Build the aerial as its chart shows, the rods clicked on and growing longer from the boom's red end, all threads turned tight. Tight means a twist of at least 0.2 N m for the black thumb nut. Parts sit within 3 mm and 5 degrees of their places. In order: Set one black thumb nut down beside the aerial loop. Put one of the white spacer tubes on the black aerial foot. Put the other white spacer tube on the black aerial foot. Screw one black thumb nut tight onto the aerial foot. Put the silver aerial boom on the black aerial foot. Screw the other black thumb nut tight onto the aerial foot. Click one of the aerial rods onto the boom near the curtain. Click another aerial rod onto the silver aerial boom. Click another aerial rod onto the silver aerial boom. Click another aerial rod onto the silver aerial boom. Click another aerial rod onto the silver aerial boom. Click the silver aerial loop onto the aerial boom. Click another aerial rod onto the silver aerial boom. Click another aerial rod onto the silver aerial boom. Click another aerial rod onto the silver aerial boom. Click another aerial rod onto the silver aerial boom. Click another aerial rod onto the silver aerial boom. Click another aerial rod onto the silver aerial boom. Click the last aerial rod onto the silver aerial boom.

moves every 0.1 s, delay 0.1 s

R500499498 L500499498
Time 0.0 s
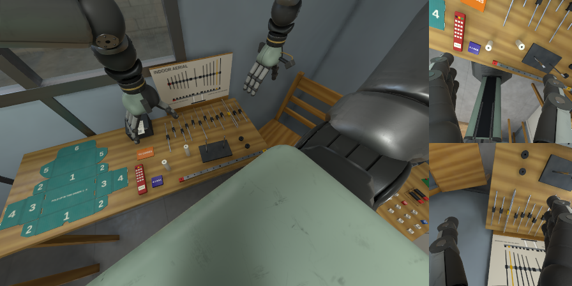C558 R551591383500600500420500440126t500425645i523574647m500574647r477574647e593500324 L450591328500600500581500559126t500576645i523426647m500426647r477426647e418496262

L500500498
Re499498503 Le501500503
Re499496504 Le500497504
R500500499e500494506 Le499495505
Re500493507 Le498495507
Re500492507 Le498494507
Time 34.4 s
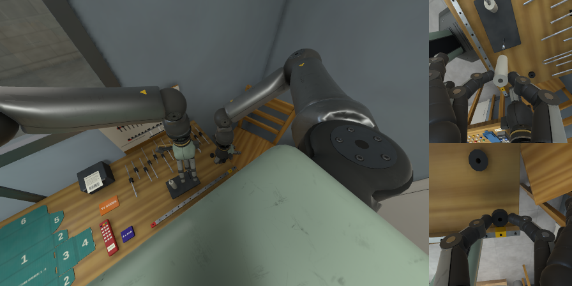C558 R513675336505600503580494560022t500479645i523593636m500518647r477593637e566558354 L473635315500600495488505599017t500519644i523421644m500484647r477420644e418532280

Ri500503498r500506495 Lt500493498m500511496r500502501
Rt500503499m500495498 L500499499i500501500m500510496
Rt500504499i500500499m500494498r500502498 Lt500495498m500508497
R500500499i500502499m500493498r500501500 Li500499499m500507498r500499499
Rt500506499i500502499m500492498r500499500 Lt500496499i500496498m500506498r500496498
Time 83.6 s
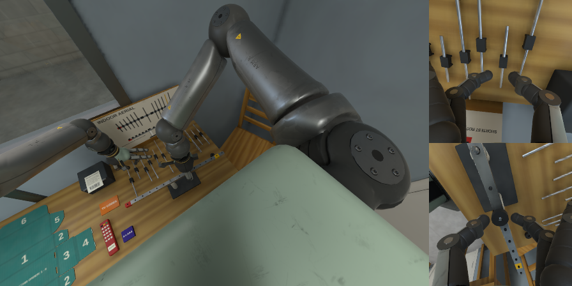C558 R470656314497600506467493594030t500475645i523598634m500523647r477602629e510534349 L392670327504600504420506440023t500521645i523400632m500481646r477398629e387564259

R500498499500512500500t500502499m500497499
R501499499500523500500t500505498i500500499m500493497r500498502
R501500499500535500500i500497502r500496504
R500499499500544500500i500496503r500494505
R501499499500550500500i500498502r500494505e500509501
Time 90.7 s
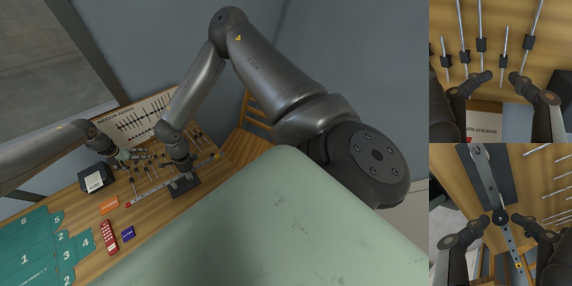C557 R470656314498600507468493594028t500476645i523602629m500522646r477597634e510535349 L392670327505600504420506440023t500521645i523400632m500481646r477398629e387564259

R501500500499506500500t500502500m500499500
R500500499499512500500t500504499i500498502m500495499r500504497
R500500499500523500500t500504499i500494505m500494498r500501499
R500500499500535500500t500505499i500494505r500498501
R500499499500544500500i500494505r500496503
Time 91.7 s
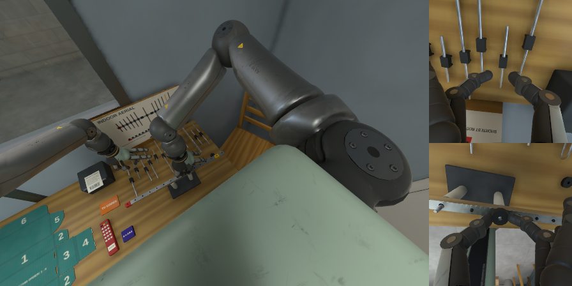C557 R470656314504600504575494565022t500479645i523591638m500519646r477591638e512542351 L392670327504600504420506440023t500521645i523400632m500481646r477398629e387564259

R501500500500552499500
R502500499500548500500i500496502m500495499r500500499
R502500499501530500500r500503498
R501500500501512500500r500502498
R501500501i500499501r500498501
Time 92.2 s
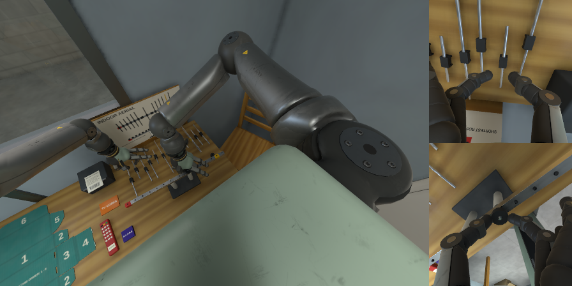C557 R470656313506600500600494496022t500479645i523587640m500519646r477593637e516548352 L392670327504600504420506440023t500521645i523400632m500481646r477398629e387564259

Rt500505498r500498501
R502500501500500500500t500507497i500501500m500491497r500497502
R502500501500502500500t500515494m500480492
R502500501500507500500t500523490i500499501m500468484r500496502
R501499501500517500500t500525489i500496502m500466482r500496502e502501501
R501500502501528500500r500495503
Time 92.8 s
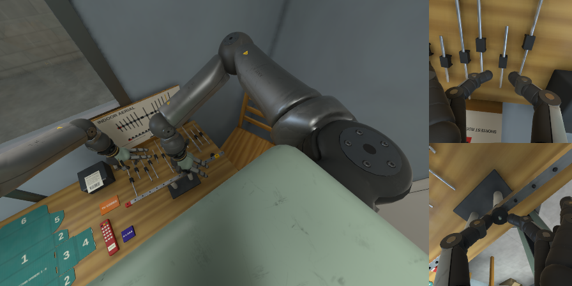C557 R470656313506600499599494491019t500480644i523588640m500517645r477588640e517548353 L392670327505600504420506440023t500521645i523400632m500481646r477398629e388564259

R502501503501538499500i500496502m500471485r500494503
R502502502500544499500t500522490i500496502m500473487
R502503502500547500500t500518492m500477490
R502503501500545500500t500510496m500478489r500499500e511510503
R502503500500528500500t500511495m500476488r500499500
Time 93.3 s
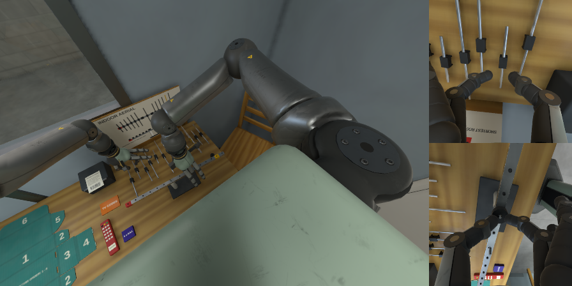C557 R469656314504600495570493429008t500488642i523581643m500514645r477581644e521552354 L392671327505600504420506440023t500521645i523400632m500481646r477398629e388564259

Rt500509496i500498501m500479490r500499501
R502503500500502500500t500508497m500481491r500498501
Rt500507497i500498501m500483492
R501503500501504499500t500506498i500498501m500484493
R501503500500522499500t500505498m500485493
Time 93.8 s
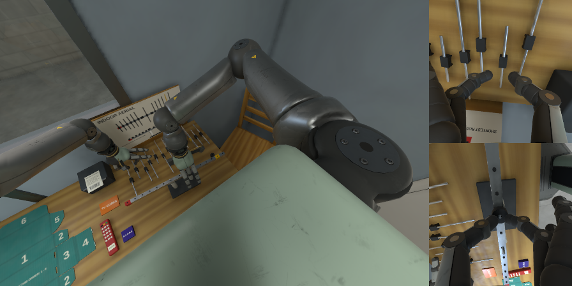C557 R469655314503600494550494414008t500488642i523579645m500514645r477578645e523552355 L392670327504600504420506440023t500521645i523400632m500481646r477398629e387564259

R501503500500539500500m500485494
R502504500500531500500m500485494
Rm500484493
Rt500507498m500483493
hold
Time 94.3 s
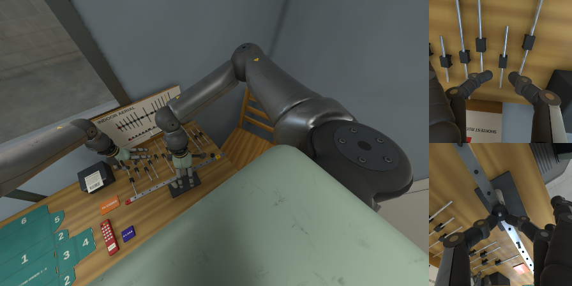C557 R469655314500600494513494401009t500487642i523578645m500514645r477578645e525555355 L392670327505600504420506440023t500521645i523400632m500481646r477398629e388564259

hold
Rt500503499i500506497m500489495r500506497
Rt500494501i500514492m500501499r500514492
Rt500488503i500523485m500509502r500519489
Rt500487503m500511502r500515490
Rt500485504i500511491m500511502r500511492
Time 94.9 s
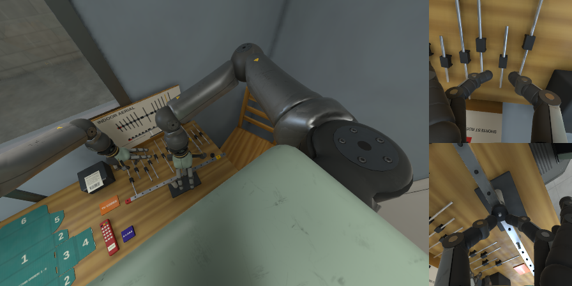C557 R469655314501600494512494401012t500486642i523592638m500515645r477591638e525555355 L392670327505600504420506440023t500521645i523400632m500481646r477398629e388564259

Rt500487503m500504501r500507494
Rt500494501m500501500
Rt500501500
R502498499i500503498
R503498500499500500500
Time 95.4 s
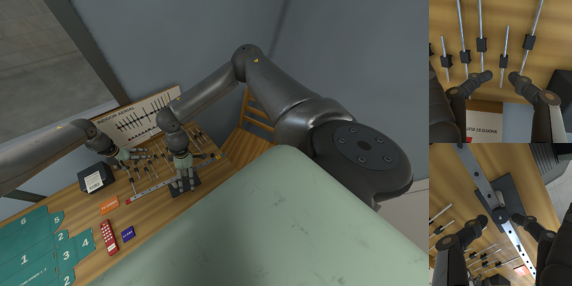C558 R470656314501600494513494401035t500472645i523599632m500524647r477602629e525556355 L392670327504600504420506440023t500521645i523400632m500481646r477398629e387564258

R503499500i500503497
hold
hold
hold
R500499499500498500500
R500499499500495500500
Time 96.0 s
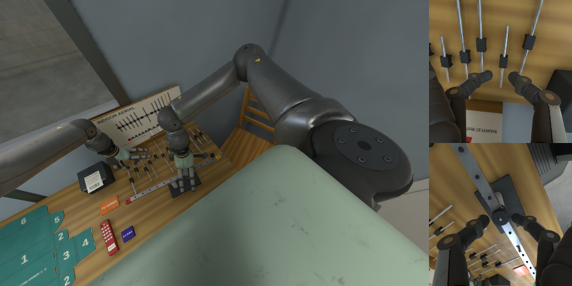C558 R470656314501600493513493401032t500474645i523602629m500524647r477603629e527556355 L392670327504600504420506440023t500521645i523400632m500481646r477398629e387564258

R501499499500487500500
R501499499500477500500e493493499
R500500499501468500500
R500500499501461500500
R500499499500458500500
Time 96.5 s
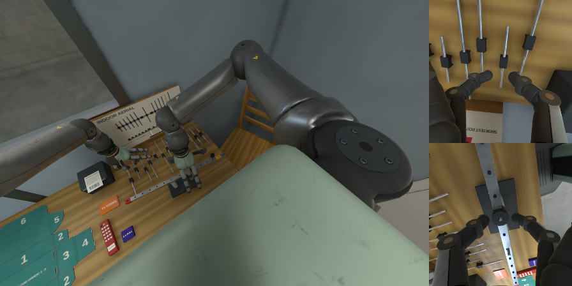C558 R470655314503600494544493410032t500474645i523602629m500524647r477603629e524553354 L392670327504600503420506440023t500521645i523400632m500481646r477398629e387564258

R501499499500458500500e489490497 Le503501503
R501499499500457501500
R501499499500460500500
R500499499500476500500
R500500499500491500500
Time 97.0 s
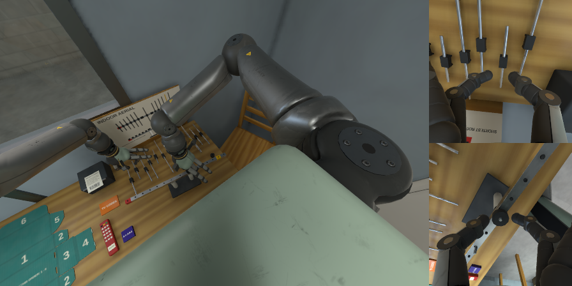C558 R471656314507600498594493467032t500474645i523602629m500524647r477603629e518549353 L392670327504600504420506440023t500521645i523400632m500481646r477398629e387564259

R501500499
hold
hold
hold
R501499498500501500500t500504500m500497500
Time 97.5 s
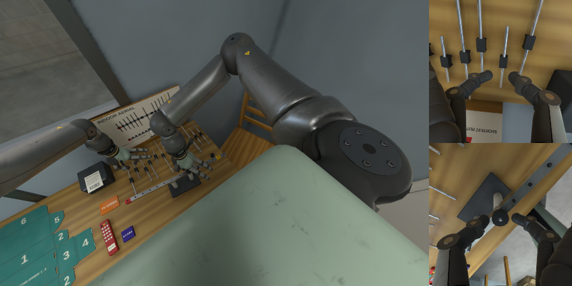C558 R471656314507600498597493475032t500474645i523602629m500524647r477603629e518548353 L392670327504600504420506440023t500521645i523400632m500481646r477398629e387564258

R501500498500502501500t500506500m500495500
R501500499500502501500
R501500499501503501500t500506500m500495500
R501500499501510501500t500502500m500499500
R501500499500518501500t500509497i500498502m500488496r500498502
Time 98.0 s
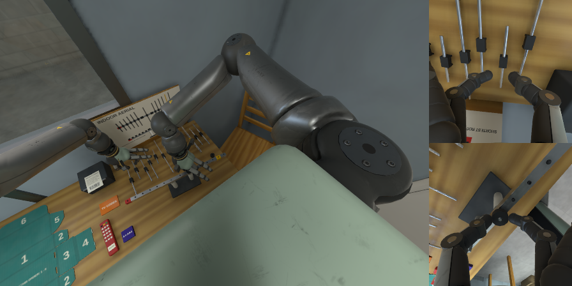C558 R471656314506600498595494470022t500479646i523602629m500519647r477603629e518549353 L392670327504600504420506440023t500521645i523400632m500481646r477398629e387564258

R501500499500526500500t500519491i500494505m500473487r500494505
R501500499500531500500t500527486i500494505m500462478e504505501
R501499499500534500500i500494505r500494505
R503499501500533500500i500494505r500494505
R504500502500521499500t500526487i500493505m500467482r500493505
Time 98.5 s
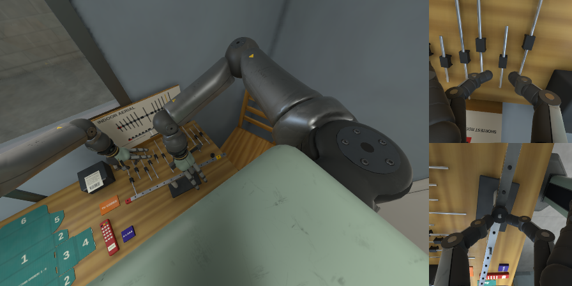C557 R470655313503600496567495426014t500482644i523596635m500514644r477596634e522551354 L392670327505600504420506440023t500521645i523400632m500481646r477398629e388564259

Rt500518491i500493505m500470483r500493505
Rt500518491i500494504m500469482r500493504
Rt500517492i500494504m500470483r500493504
hold
R504503502501501500500m500472484r500494503
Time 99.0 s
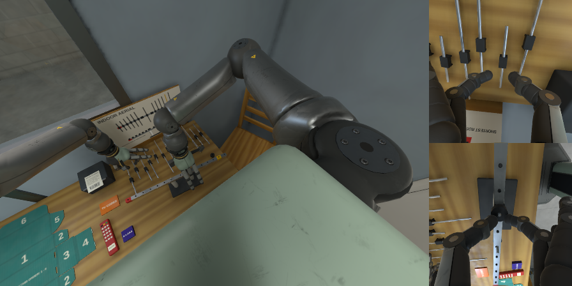C557 R470655313503600495558494419008t500487642i523586641m500513644r477586641e523552355 L392670327505600504420506440023t500521645i523400632m500481646r477398629e388564259

R504503502501514499500
R504503501500535499500t500516493m500472485r500495502
R503504501500535499500t500515493i500501499m500473485r500496502
R503504500500518499500
R503504500500506499500i500500499m500474486
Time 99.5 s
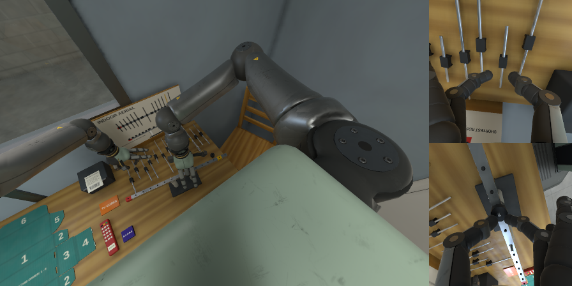C557 R470655314501600495523495403008t500487642i523585642m500513644r477579645e525554355 L392670327504600504420506440023t500521645i523400632m500481646r477398629e387564259

Rt500514493i500498501
R503504500t500514494i500496502
Ri500495502
Rt500513495i500497501m500476488r500501499
Rt500504498i500507496m500488494r500509495
Rt500491502i500514492m500505501r500520488
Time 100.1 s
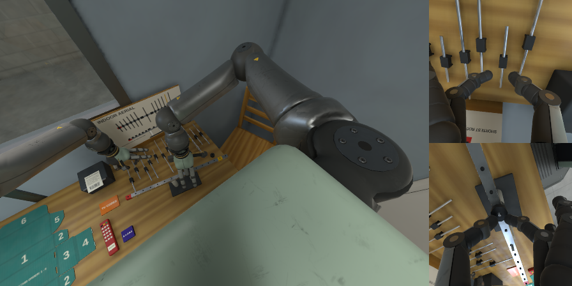C557 R470655314501600495521495402008t500487642i523580644m500513644r477578645e525555355 L392670327504600504420506440023t500521645i523400632m500481646r477398629e387564259

Rt500484503i500517489m500513502r500518489
Rt500482504i500515490m500516503r500513491
R502503500t500480504i500510492r500509493
Rt500479505m500505501
hold
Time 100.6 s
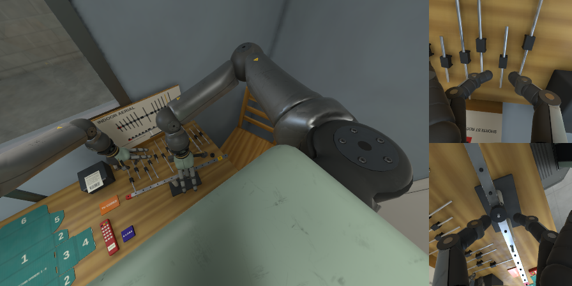C557 R471656314501600495520495402037t500473644i523601631m500528647r477601631e525555355 L392670327504600504420506440023t500521645i523400632m500481646r477398629e387564259

Rt500499501i500504497m500499500
R501498498t500504500
R501492499t500506499i500503497e501493501
R502479501i500501499e504484502
R506471506500497500500e507469503
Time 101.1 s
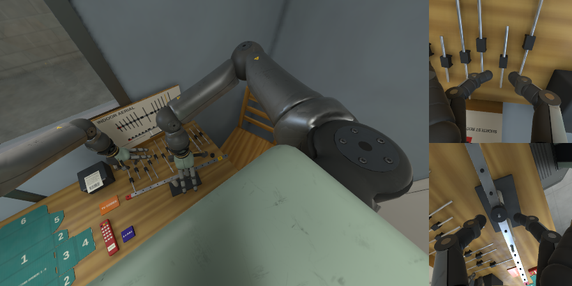C557 R471654314502600495521495402040t500470645i523603629m500527647r477603629e525554355 L392670327504600504420506440023t500521645i523400632m500481646r477398629e387564259

R515474516500489500500e518467504
R521482524500480500500e528476505
R523492526500472500500e528486504
R522500525500467500500
R521506523500465500500
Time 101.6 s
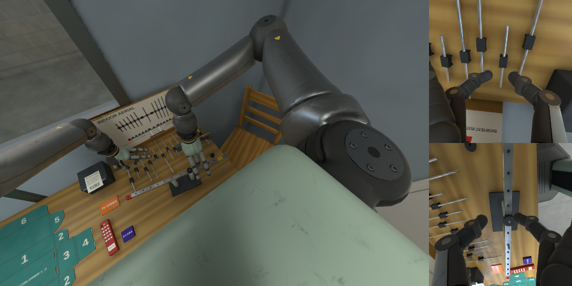C558 R481645326503600496557495418038t500471645i523603629m500527647r477603629e538541357 L392670327504600504420506440023t500521645i523400632m500481646r477398629e387564259

R520508523500465500500
R520509523501465500500
R520511522501465500500
R519513522501465500500
R518516521500465500500
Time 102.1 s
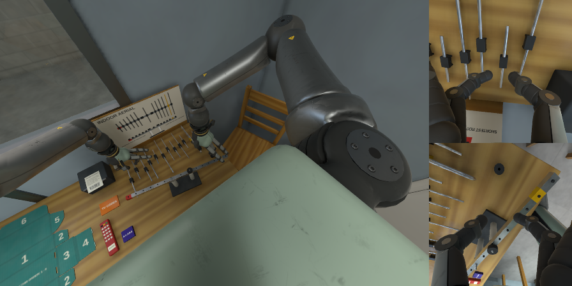C558 R490650337505600498593495464038t500471645i523603629m500527647r477603629e547541357 L392670327504600504420506440023t500521645i523400632m500481646r477398629e387564258

R517520519500466500500
R516526518501471500500e511518500
R514536515501483501500
R511541510500493500500e504531499
R506536505e500529499
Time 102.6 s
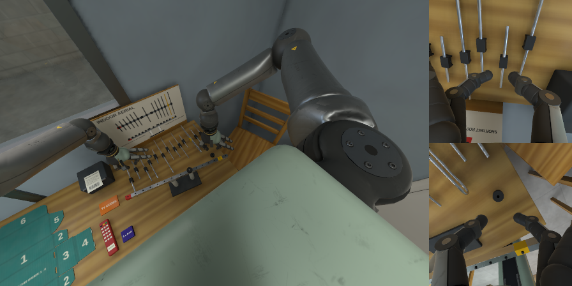C558 R499665347505600500599495510038t500471645i523603629m500527647r477603629e554548357 L392669327504600504420506440023t500521645i523400632m500481646r477398629e387564258

R502526501
R500512499
R499501499
hold
hold
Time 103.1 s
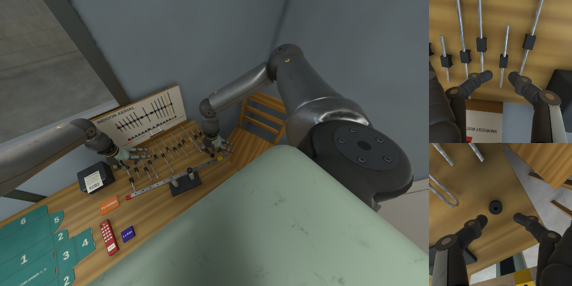C558 R500674348506600500599494511038t500471645i523603629m500527647r477603629e554556356 L392670327504600504420506440023t500521645i523400632m500481646r477398629e387564258

hold
hold
R499499498
hold
hold
hold
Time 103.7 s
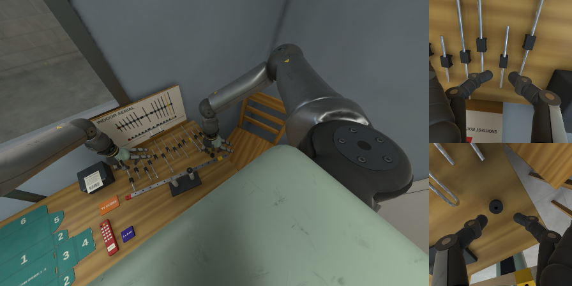C558 R499674348506600500599494511038t500471645i523603629m500527647r477603629e554556356 L392670327504600503420506440023t500521645i523400632m500481646r477398629e387564258

R498510499 L500511497
R496521500 L500522497500501500500
R496523500 L500524497
R498517500 L500517498
R500508499 L501508498500500500500
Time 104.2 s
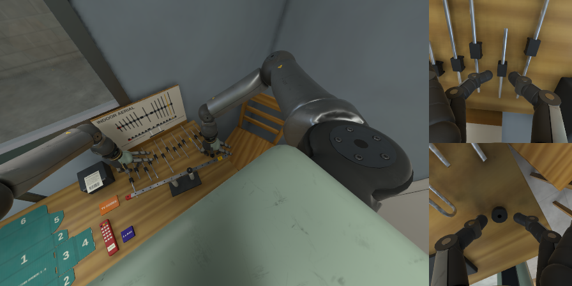C558 R498682348506600500599494511038t500471645i523603629m500527647r477603629e550561356 L392678326505600503420506441023t500521645i523400632m500481646r477398629e390568259

R501501498501500501500
hold
R500499499
hold
L499500499
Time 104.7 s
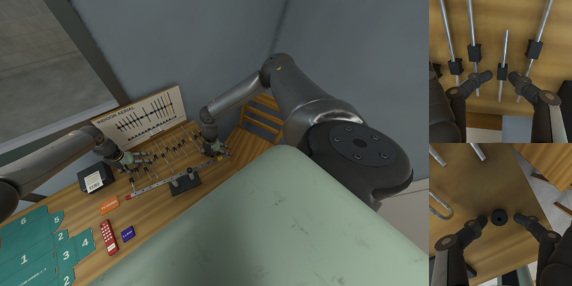C558 R498683348505600501599495511038t500471645i523603629m500527647r477603629e550562356 L392679326505600503420505441023t500521645i523400632m500481646r477398629e390570260

Rt500504500m500496500 Lt500497500i500497497m500503500
Rt500505500m500494500 Lt500495500m500504500
Rt500505500 Lm500504500
Rt500505500m500494500 L500499499t500495500m500504500
Rt500501500m500498500 Lt500495500m500504500
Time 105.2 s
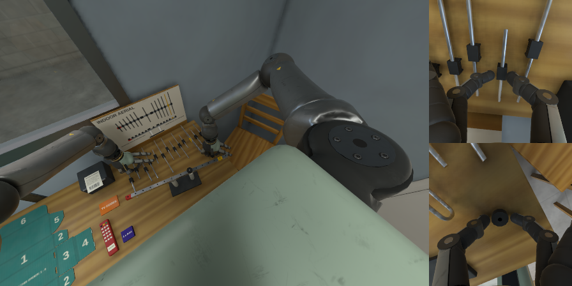C558 R498683348505600501599495511029t500476645i523603629m500522647r477603629e550562356 L392679327505600503420505441015t500517645i523401632m500484646r477398629e390570260

Rt500506498i500498502m500491497r500498501 Lt500495500m500504500
Rt500513496i500494505m500481493r500496504 Lt500495500m500505500
Rt500519492i500494505m500472487r500494505 Lt500495500m500505500
Rt500519493i500494505r500494505 Lt500495500m500505500
Rt500518493i500494505m500475489r500494505 Lt500501500m500505500
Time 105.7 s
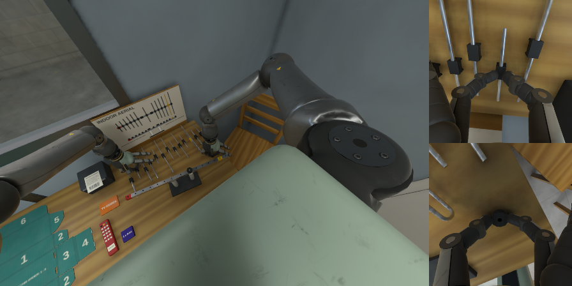C558 R498683348505600501599495511019t500480644i523597634m500517646r477597634e550562356 L392679327505600503420506441003t500510645i523401632m500490647r477398629e390570260

Rt500516494i500494505m500477490r500494505 Lm500506500
Rt500515495i500493505m500478491r500493505 Lt500495498i500497497m500507497
Rt500514495m500479491 Lt500487495i500499500m500517491r500505504
Rm500480492 Lt500481491i500503502m500525485r500506505
Rt500512496i500497501m500481493r500497502 Lt500481490i500506504m500527483r500506505
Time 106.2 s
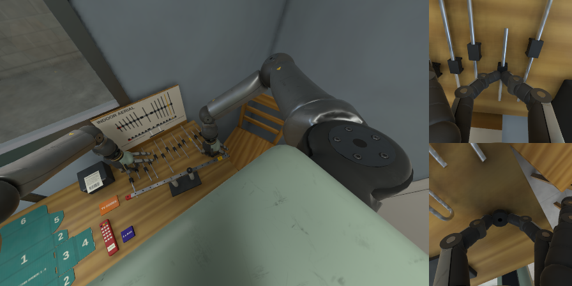C558 R498683348505600501599495511020t500480644i523589640m500517646r477589640e550562356 L392679327505600503420506441000t500509644i523401633m500493647r477400631e390570260

Ri500497502m500482493r500497502 Li500506505r500506505
R500494499t500511496i500496502m500483493 L500497498i500507505r500507505
R500485499t500510497i500495502m500484494 L500491498i500507504r500507505
R499473498500499500500i500498501 L500484499i500506504r500507504
R498460496i500496502 L501480499i500507504r500507504
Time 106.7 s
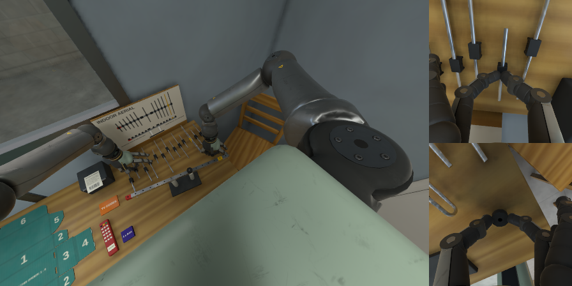C558 R498679348505600501599495511020t500479644i523583643m500517646r477586642e551561356 L392677326505600503420505441000t500509644i523412640m500493647r477410639e390569259

R495454493500495500500t500510497i500496502m500485495 L501483498i500507504r500507504
R490454489500488500500t500509497i500497501m500486495e496473502 L500491498i500504502r500507504
R485460484500483499500i500498501m500487495 Li500503501r500507503
R480467478500482499500t500508497i500498501 Li500503501r500505502
R475475473500481499500t500508498m500488496
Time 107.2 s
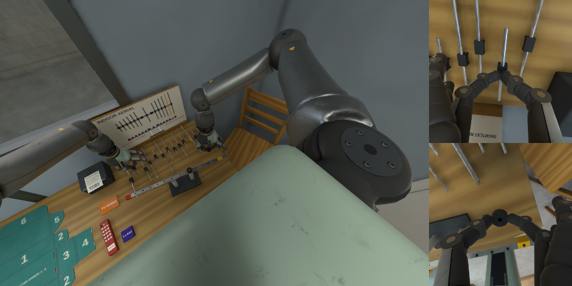C558 R493657343505600502595495530020t500479644i523580645m500518646r477586642e551548357 L392672327505600503420505441000t500509644i523419644m500493647r477421644e388565259

R473481470499481500500 Li500503501
R472486469499481500500
R471490468500481500500t500507498m500489496
R471492467500481500500m500490497e456493493
R470492467500481500500t500506498m500491497e457494491
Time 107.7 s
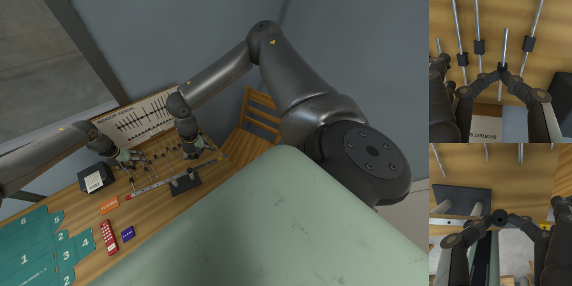C558 R478649328504600503579495561021t500479645i523578645m500518646r477586642e534543356 L392672327505600503420505441000t500509644i523422645m500493647r477422645e388565259

R470492468500481500500m500492497r500501499e457496488
R471493468500481500500t500505498i500501499m500493497
R471494467499481500500i500502499m500493498
R471497467499481500500m500491497r500499500
R475502471500484500500t500508497m500487495r500498501
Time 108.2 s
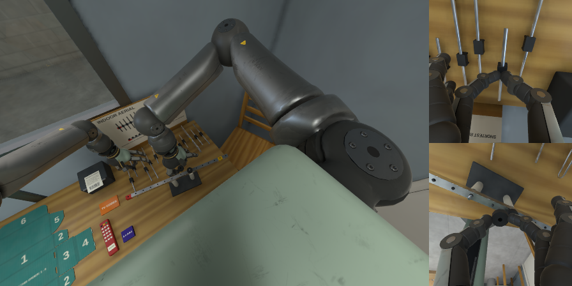C557 R462646311503600504552495585021t500479645i523579645m500518646r477587641e512541350 L392672327505600503420506441000t500509644i523422645m500493647r477422645e388565259

R481509479500489501500t500510497i500499500m500484494r500496502
R489511488500494501500t500511497m500483494r500495502
R497506495t500512496m500482493r500496502
Rt500511496i500499500m500483494r500496502
Rt500510496m500485494r500497502
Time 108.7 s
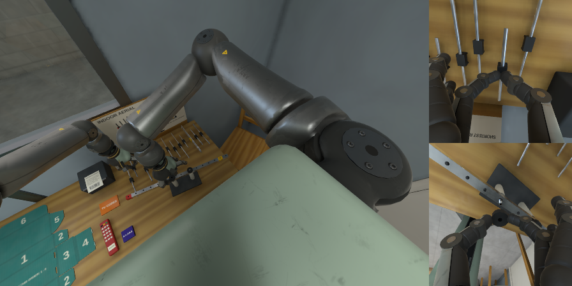C557 R455649303503600505539495592020t500480645i523578645m500517646r477581644e500544344 L392672327505600503420506441000t500509644i523422645m500493647r477422645e388565259

Rt500509497m500486495r500497501
Rt500508497m500487495
hold
R501500500
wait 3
R498500502m500488496
R494502504t500507498m500489497
